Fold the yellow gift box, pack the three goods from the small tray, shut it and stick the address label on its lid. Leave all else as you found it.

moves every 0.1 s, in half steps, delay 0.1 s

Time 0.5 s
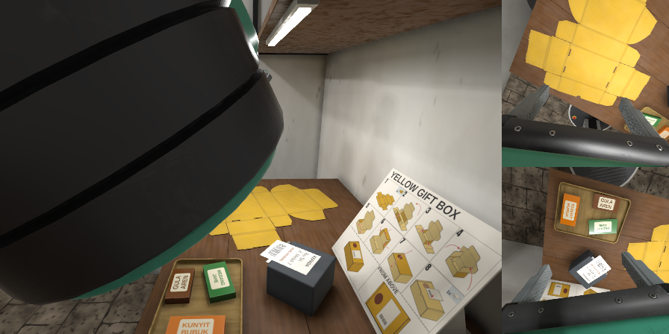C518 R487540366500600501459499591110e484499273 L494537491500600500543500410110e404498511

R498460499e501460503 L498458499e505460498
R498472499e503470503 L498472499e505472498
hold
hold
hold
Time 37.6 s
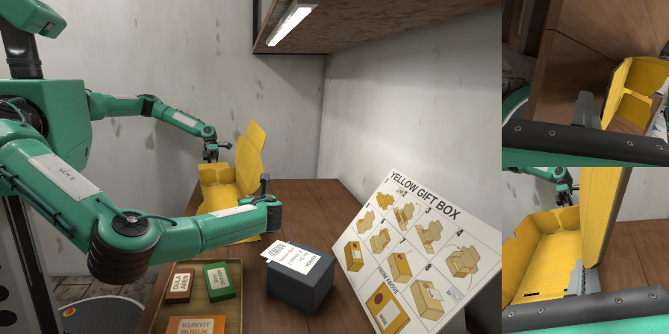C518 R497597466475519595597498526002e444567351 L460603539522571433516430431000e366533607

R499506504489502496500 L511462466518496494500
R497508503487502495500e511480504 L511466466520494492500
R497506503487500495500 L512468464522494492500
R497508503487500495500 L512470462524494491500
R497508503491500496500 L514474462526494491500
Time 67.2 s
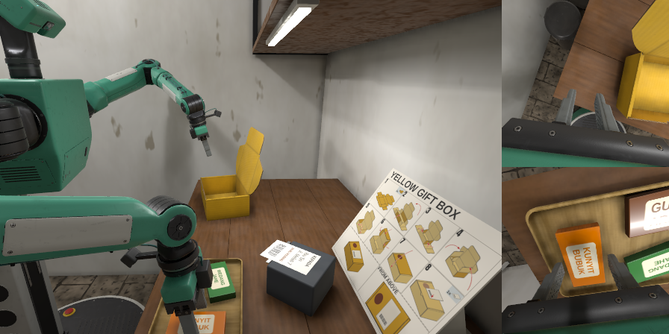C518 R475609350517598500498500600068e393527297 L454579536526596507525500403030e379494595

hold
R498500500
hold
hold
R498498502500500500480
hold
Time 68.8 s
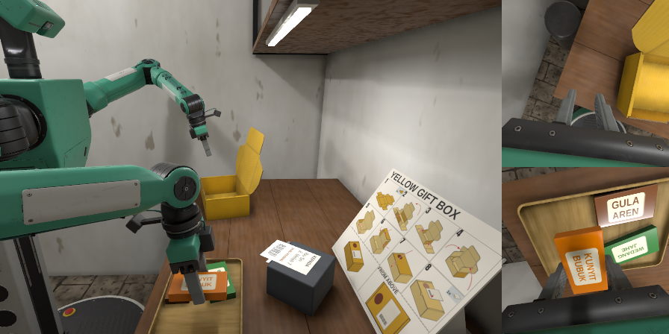C518 R476596362517598501496500600057e399526299 L453579536526596507525500403030e379493595

R508484637500492500500e611476565
R506484636500492500500e606476570
R508482637500492498500e604478579
R510480637500492498500e601482591
R510482637502492500500e594480598
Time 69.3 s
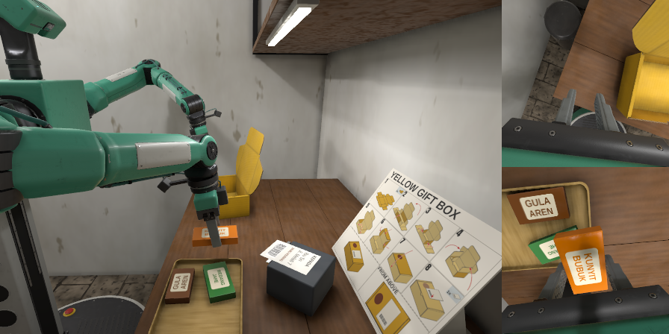C518 R479591400517598501488501599057e428519317 L454579536525596507525500403030e378494595

R510484637502494500500e587480609
R510482635500494498500
R510482637500492498500
R506484636500492500500
R501486637500492500500e552492630
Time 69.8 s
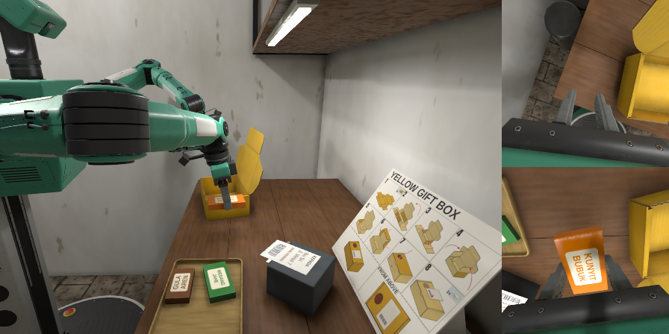C518 R482587438517598503482500598057e451514347 L454579537526596506525500403030e378493595

R493492636500494498500e540492627
R481500635500496498500e532502629
R472506633502496498500e522510625
R468508630502496498500e514514628
R469508618e505514620
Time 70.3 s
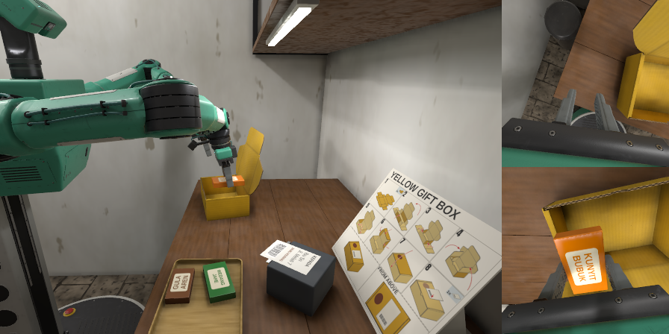C518 R479586476516599504477500597057e461513382 L454579537526596506525500403030e378493595

R476506595500498498500e498510596
R483504560
R493500523
hold
hold
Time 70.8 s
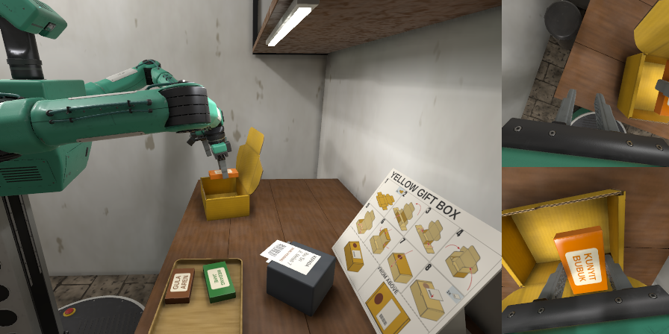C518 R473588498517598504475501597057e461515404 L454579537526596506525500403030e378493595

hold
hold
hold
R499498496
hold
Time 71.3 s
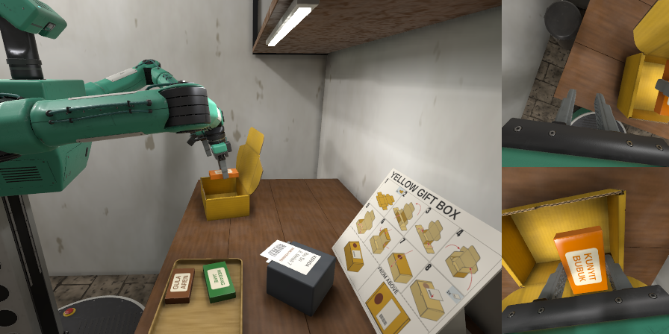C518 R473588498517598504475500597057e461515404 L454579537526596506525500403030e378493595

R499498496
hold
hold
R498520500
R496544501
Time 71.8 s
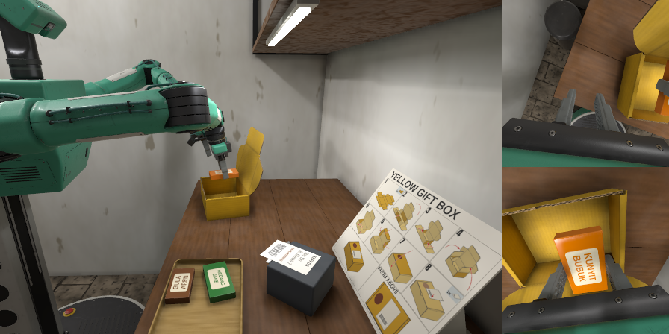C518 R473589498517598504475500597057e461515403 L454579537526596506525500403030e378493595

R498568500
R498580498
R499574496
R498560498
R498540498
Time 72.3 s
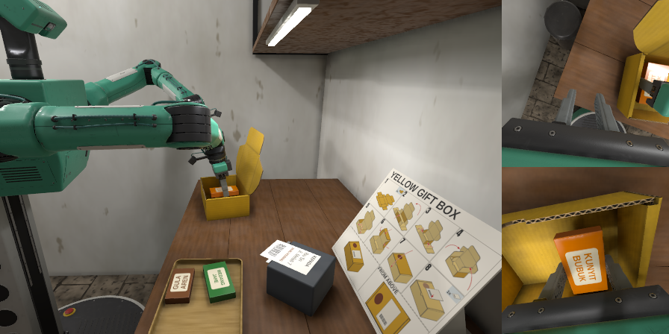C518 R473608498517598504475500597057e462525406 L454579537526596506525500403030e378493595

R498522498
R498508498
hold
hold
R498498498500500500500
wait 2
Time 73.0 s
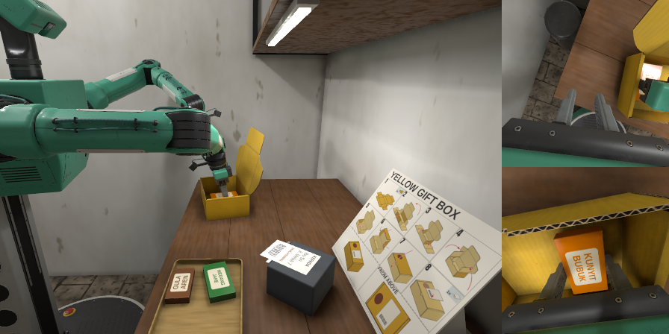C518 R473612498516599504475500597057e461529406 L454579537526596506525500403030e378493595

hold
R498498498500500500512
hold
hold
hold
R498484500500500498500
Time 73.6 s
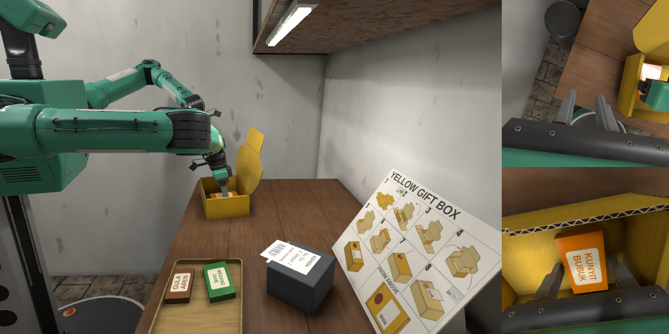C518 R473612498516599504475500597069e461529406 L454579537526596506525500403030e378493595

R498448500
R498418500
R498406498
R502412482500502500500
R512432445500506500500
